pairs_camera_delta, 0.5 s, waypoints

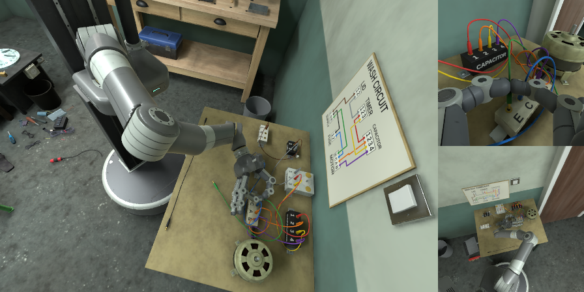R 162 194 725, 40 89 -23, -88 29 -38, 0, tips 0 -13 157, 30 115 165, 0 7 160, -30 115 165. Base. Camera 760, 11 -53 -84

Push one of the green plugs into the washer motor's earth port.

position x=-13 y=-11 z=+10 rotation rx=+0.0 ry=+0.0 rz=-0.1 grip=+1 thumb thumb_x=+0 thumb_y=+3 thumb_z=-1 index index_x=+0 index_y=+0 index_z=+0 middle middle_x=+0 middle_y=-4 middle_z=-2 ring ring_x=+0 ring_y=+0 ring_z=+0 | base forward=+0 left=+0 turn_left=+0.0
